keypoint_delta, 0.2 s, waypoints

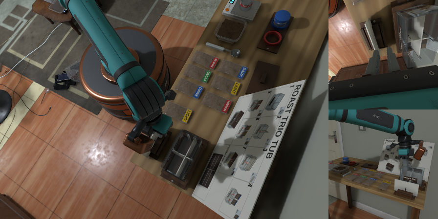R -155 707 194, -7 99 -12, 87 0 -49, 18. Camera 1640, -17 92 35, 98 18 0

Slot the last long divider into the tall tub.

R474531516499499501499499501
